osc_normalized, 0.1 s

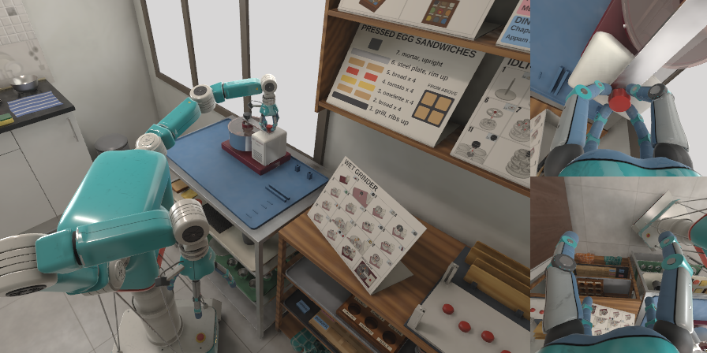R 315 -366 336, 0 0 -100, 0 100 0, 126, tips 0 -73 123, 72 0 123, 0 72 123, -72 0 123. L 526 553 216, 2 0 -100, -55 84 -1, 32, tips 0 23 123, 22 0 123, 0 -22 123, -23 0 123. Base. Camera 443 -835 1035, 4 78 -63, 100 -5 0

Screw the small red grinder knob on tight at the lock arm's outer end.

[0.000, 0.000, 0.000, 0.000, 0.000, 0.000, -1.00, 0.000, 0.000, 0.000, 0.000, 0.000, 0.000, 0.000, 0.000, 0.000, 0.000, 0.000, 0.000, 0.001, -0.001, 0.002, 0.000, 0.001, -0.180, 0.62, 0.000, -0.009, 0.000, -0.011, 0.000, 0.000, 0.000, 0.010, 0.000, 0.009, 0.000, 0.000, 0.000, 0.000, 0.000]
